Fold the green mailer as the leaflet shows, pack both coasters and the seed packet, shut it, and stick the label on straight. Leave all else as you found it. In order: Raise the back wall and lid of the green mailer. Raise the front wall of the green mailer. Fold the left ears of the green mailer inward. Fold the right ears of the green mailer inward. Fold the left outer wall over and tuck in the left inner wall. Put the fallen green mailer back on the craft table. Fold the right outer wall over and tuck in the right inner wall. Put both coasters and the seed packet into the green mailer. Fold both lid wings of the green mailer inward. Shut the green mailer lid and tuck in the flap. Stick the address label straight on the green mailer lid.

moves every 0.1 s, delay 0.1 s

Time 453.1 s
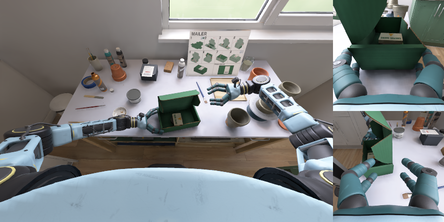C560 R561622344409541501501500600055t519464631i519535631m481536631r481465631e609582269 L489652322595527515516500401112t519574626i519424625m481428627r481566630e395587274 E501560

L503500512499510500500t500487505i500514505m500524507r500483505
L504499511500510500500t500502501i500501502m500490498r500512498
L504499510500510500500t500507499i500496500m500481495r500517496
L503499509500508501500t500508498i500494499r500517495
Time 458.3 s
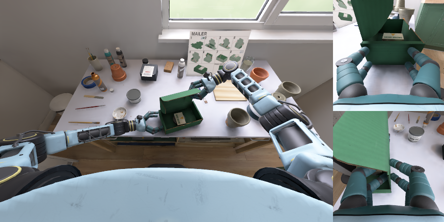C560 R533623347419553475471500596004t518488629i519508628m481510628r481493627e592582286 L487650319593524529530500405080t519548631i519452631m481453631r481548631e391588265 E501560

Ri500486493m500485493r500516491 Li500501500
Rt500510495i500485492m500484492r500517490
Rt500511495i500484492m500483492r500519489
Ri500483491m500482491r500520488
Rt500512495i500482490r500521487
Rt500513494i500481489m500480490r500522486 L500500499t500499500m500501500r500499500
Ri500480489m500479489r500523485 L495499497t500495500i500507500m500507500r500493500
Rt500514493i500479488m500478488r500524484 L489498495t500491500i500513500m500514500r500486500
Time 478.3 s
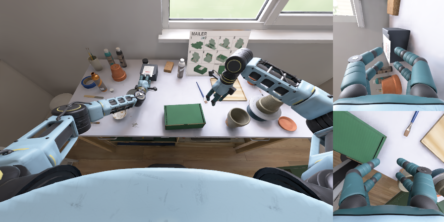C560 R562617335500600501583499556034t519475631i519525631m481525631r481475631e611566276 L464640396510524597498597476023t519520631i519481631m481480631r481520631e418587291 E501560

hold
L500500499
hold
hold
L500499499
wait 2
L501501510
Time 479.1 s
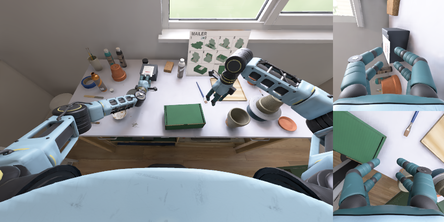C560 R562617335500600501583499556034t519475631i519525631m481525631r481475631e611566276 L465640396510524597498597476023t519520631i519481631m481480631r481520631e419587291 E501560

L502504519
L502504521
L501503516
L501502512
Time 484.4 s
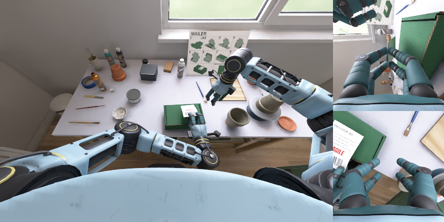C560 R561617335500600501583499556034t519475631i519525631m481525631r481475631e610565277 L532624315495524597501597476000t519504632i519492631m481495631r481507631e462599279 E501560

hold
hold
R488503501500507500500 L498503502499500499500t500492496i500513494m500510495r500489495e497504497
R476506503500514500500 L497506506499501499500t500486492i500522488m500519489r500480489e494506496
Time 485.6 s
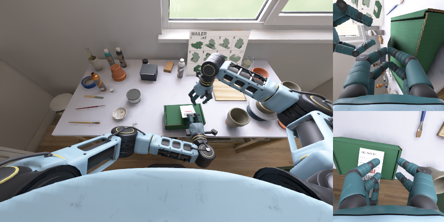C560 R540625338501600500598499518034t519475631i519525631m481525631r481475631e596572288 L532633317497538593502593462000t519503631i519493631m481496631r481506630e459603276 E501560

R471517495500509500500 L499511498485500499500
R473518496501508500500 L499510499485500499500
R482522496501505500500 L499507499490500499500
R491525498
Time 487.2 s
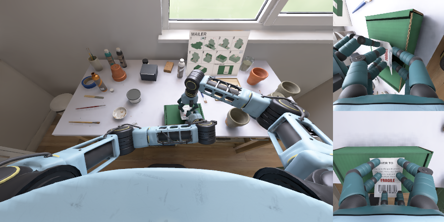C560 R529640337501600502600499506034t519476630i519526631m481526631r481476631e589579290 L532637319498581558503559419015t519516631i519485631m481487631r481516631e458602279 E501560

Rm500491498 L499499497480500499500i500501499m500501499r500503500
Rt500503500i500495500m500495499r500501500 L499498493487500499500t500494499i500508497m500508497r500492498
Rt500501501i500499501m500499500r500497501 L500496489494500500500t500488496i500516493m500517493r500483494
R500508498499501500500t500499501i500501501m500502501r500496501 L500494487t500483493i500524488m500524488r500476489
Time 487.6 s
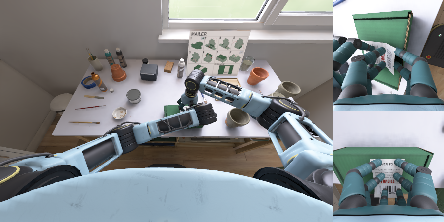C560 R529640337500600502600499506025t518479629i519520629m481519629r481484629e589579290 L532638318499592538504538408009t518515630i519489630m481490630r481514630e460601278 E501560

Rm500503501r500495501 L501492486501501500500t500489495i500517491m500517491r500484492
Rt500497502i500503502m500504502 L501490485502500500500t500496499i500506498m500509496r500493497
Rr500495502 L501486484503500500500t500499500i500502499m500505498r500497498
Ri500503501m500505502r500495502 L502484485504500500500t500502501i500499501m500501500r500501500
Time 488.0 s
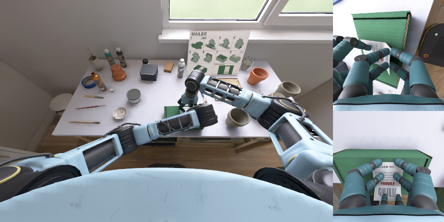C560 R529640336500600501600500506025t518479630i519521630m481518628r481482629e589579290 L532636315498592539504539408000t518509629i519495627m481495628r481508629e460602277 E501560

Rt501497501i500503501m500506503r500494503 L501486488t500503501i500497502m500499501r500502500
Rt501497501i500503501m500507503r500492503 L501490492502500500500t500503501i500495502m500497502r500503500
Rt500498500m500508503r500491503 Lt500503500i500494502m500496502r500504500
Rm500510504r500489504 Lt500502500m500495502
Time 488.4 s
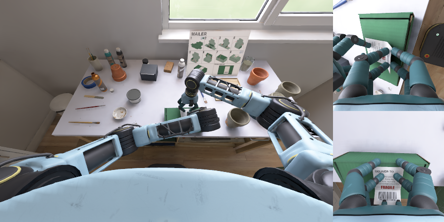C560 R529640336500600499600500506032t519476631i519524631m481519628r481482628e589579290 L532634312498591542504542409004t518513631i519493629m481494629r481511631e460602277 E501560

Ri500501500m500511504r500487504 Li500496501r500503500
Rm500512505r500486505 L501496496i500498501
Rm500514505r500484505 L501500498i500501500m500501500r500499500
Rm500515505r500483505 L500503501t500501500i500500499m500501500r500500499
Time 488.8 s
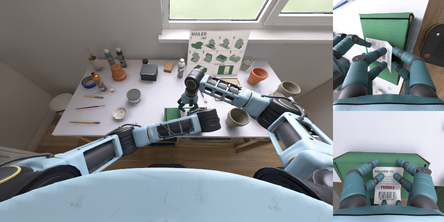C560 R529640337501600499600500506033t518475631i519525631m481519629r481482629e589579290 L532633312498590543504543410010t518515631i519489630m481490630r481514631e460602277 E501560

Rm500516505r500482505 L500505501499500499500t500503500i500498500m500498500r500502500
Rm500517505r500481504 L500505501498500499500t500501500i500500499m500500499r500500499
Rm500518505r500481504 L500505501t500502500i500498500m500498499r500502500
Rm500519504r500481503 L500504502t500508500i500491501m500489500r500508500
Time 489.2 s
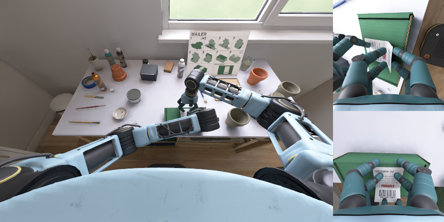C560 R529640337500600500600500506033t518475631i519525631m481520630r481479631e589579291 L532635313499591541504541409012t518517631i519488629m481490630r481515631e460603277 E501560

Rr500481503 L499503502t500507500i500489501m500488501r500509500
Rm500520503r500481502 Li500490501m500489501
Rm500521503r500481502
Rm500522502
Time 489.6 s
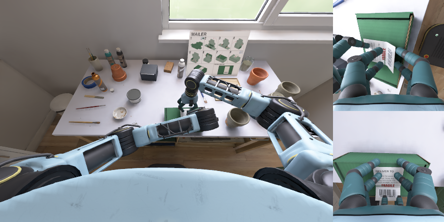C560 R529640337500600500600500506033t518475631i519525631m481521631r481475631e589579291 L532636314499591541504541409029t518523631i519478630m481479631r481523631e460603277 E501560

Rm500522502
Rm500522502
hold
Rr500486502
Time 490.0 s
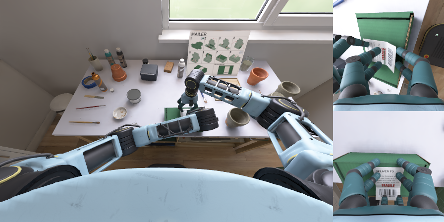C560 R529640337500600500600500506033t518475631i519525631m481526631r481472631e589579291 L532636314499591541504541409030t518524631i519477631m481477631r481524631e460603277 E501560

Rr500487502
L500501501
Rm500516502r500488502 L500501502
hold
Rm500515502r500489502
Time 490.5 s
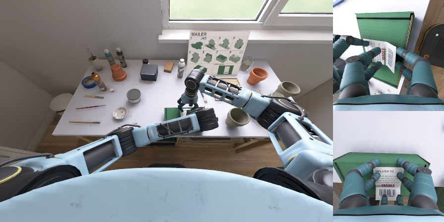C560 R529640337500600500600500506033t518475631i519525631m481527631r481473631e589579291 L532636314499591541504541409030t518524631i519477631m481477631r481524631e460603277 E501560

hold
Rm500514502r500490502
hold
Rm500513502r500491502 L500500499
L501500497
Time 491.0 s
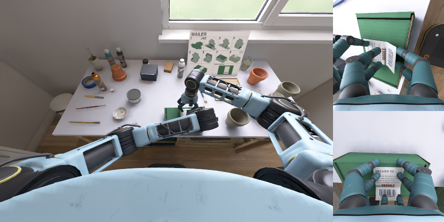C560 R529640337500600500600500506033t518475631i519525631m481527631r481473631e589579291 L532636314499591541504541409030t518524631i519477631m481477631r481524631e460603277 E501560

Rm500512502r500492502 L501501495
L501501494
Rm500511502r500493502 L500500493
L500500493
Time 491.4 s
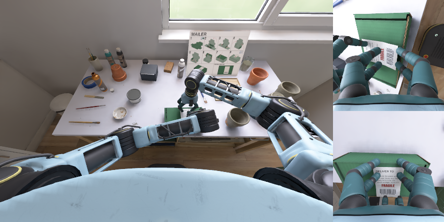C560 R529640337500600500600500506033t518475631i519525631m481527631r481473631e589579291 L533636312499591541504541409030t518524631i519477631m481477631r481524631e460603277 E501560

Rm500510502 L500500494
Rr500494502 L500500494
Rm500509502 L500500494
Rr500495502 L500499494501501500500
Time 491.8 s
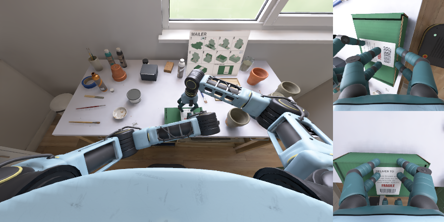C560 R529640337500600500600500506033t518475631i519525631m481527631r481473631e589579291 L533636309499591541504541409030t518524631i519477631m481477631r481524631e460604276 E501560

Rm500508502 L500499494e499500502
Rr500496502 L500499494501500501500
Rm500507502
Rr500496502 L500499499
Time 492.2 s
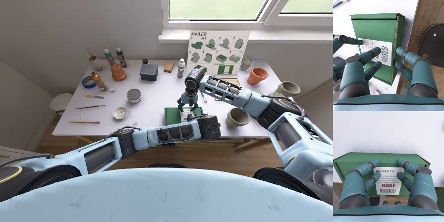C560 R529640337500600500600500506033t518475631i519525631m481528632r481473632e589579291 L533636307499591542503542410030t518524631i519477631m481477631r481524631e460604276 E501560

Rm500506502r500497502 L500500500500500500500
Rm500505502
hold
R502508500m500504501r500498501 L498498501
R501502500 L492492500500498500500
R501495500m500504501 L485486499500496500500
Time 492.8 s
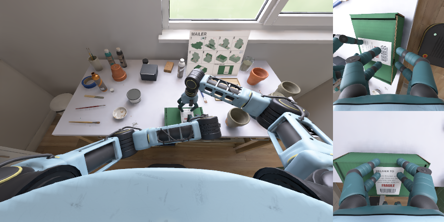C560 R529640337500600500600500506033t518475631i519525631m481527632r481473632e589579291 L532635307499591542503542410030t518524631i519477631m481477631r481524631e459604276 E501560

R500488499m500503501r500499501 L480483498500495500500
R500484496m500499500r500501500 L476483498500494500500
R501487488500502500500m500496499r500503499 L466487500500491500500e478500507
R503494482500504500500m500495498 L456492503500488500500e463487526
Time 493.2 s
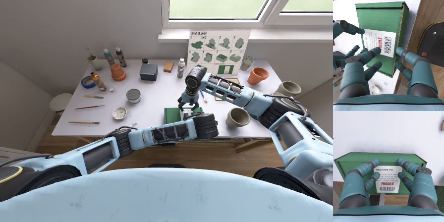C560 R529636336500600501600500506033t518475631i519525631m481530633r481472633e590577289 L525629306497591542509542410030t518524631i519477631m481477631r481524631e454605276 E501560

R503499479500504500500r500503499 L449496505500487501500e454475538
R502500478 L447497507499486501500e452471537
R500501477m500499500r500501499 L447497507498485501500e454474526
R500501476 L447496506498485500500e455478516
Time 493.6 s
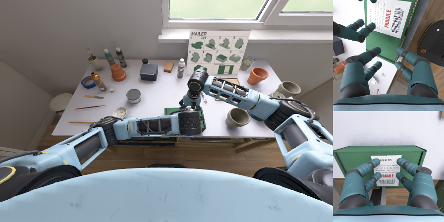C560 R530635328500600501600500501033t518475631i519525631m481525631r481475632e595578286 L507627308490591541524542413031t518524631i519477631m481477631r481524631e437596288 E501560

R500501476 L447496505499485500500e456482508
R500501476 L447496506499485500500e456485502
R500501476 L448496507499486501500e456481501
R500502479 L453496506499487501500e460477502
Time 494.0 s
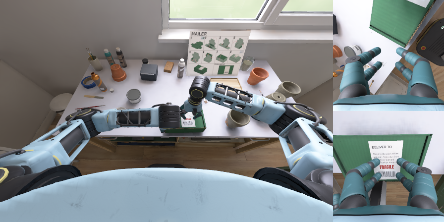C560 R530636320500600501600500502033t518475631i519525631m481525631r481475631e598579283 L488626310484591538539541418031t518524631i519477631m481477631r481524631e420590290 E501560

R500507486 L469498503e474482502
R500513493 Le489491502
R500516498
R500514500
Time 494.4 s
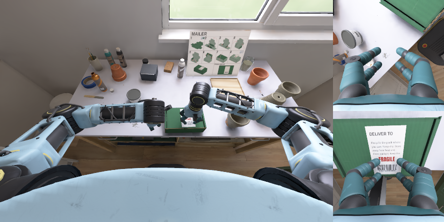C560 R531639316500600501600500502033t518475631i519525631m481525631r481475631e599580282 L478625312480591536546541421031t518524631i519477631m481477631r481524631e414585290 E501560

R500509499
R500503499
R500496499 L499500500
R500488499
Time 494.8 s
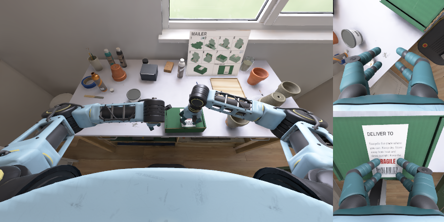C560 R531640316500600501600500502034t518475631i519525631m481525631r481475631e599581282 L478625312480591535546541421031t518524631i519477631m481477631r481524631e414585291 E501560

R500480499
R502475499500499500500e504488504
R510469501500496501500
R521467503500492502500
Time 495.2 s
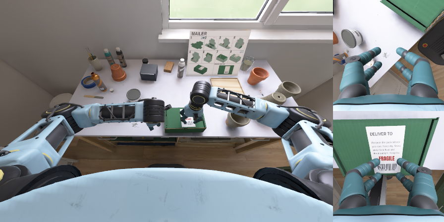C560 R531633316500600501600500502034t518475631i519525631m481525631r481475631e601577282 L478625312480591535546541421031t518524631i519477631m481477631r481524631e414585290 E501560

R534472507500488504500
R545481509501484505500
R551486511501482505500
R553487511501482505500
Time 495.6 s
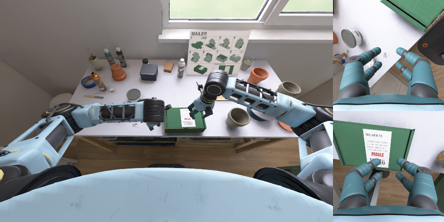C560 R544624319495600501598505518034t518475631i519525631m481525631r481475631e612570274 L478625312480591535546541421031t518524631i519477631m481477631r481524631e414585290 E501560

R553487511501482505500
R553487511502482506500
R552487511502482506500
R547489510502483505500
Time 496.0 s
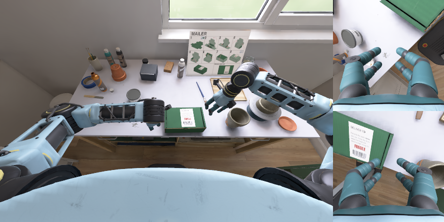C560 R563619323487599501591512540034t518475631i519525631m481525631r481475631e620563262 L478625312480591535546541421031t518524631i519477631m481477631r481524631e414585290 E501560

R530493506
hold
R502499500500499500500
hold
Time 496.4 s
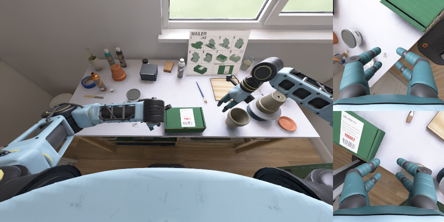C560 R573617325483599501585515551034t518475631i519525631m481525631r481475631e621561259 L478625312480591535546541421031t518524631i519477631m481477631r481524631e413585290 E501560

hold
hold
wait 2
R498499499 L499499498
hold
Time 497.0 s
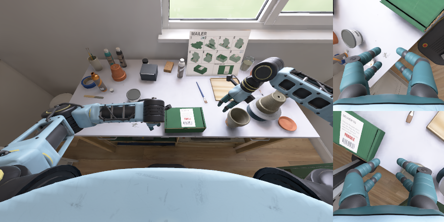C560 R573617325483598500585515551034t518475631i519525631m481525631r481475631e621561259 L478625312480591535546541421031t518524631i519477631m481477631r481524631e414585290 E501560

hold
hold
L499500499
hold
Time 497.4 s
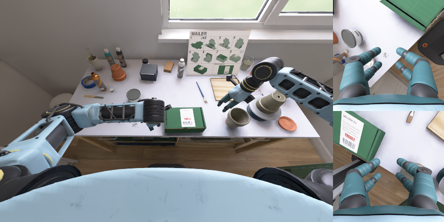C560 R573617325483598500585515551034t518475631i519525631m481525631r481475631e621561259 L478625311480591535546541421031t518524631i519477631m481477631r481524631e414585290 E501560

hold
hold
hold
hold
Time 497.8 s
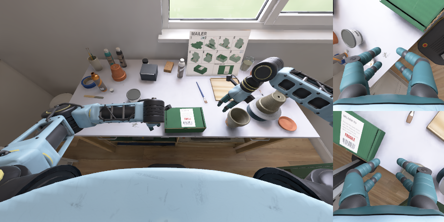C560 R573617325483598500585515551034t518475631i519525631m481525631r481475631e621561259 L478625311480591535546541421031t518524631i519477631m481477631r481524631e414585290 E501560

hold
hold
hold
hold
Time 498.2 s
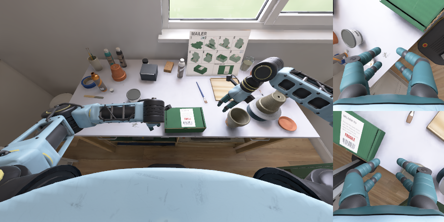C560 R573617325483598500585515551034t518475631i519525631m481525631r481475631e621561259 L478625311480591535546541421031t518524631i519477631m481477631r481524631e414585290 E501560

done
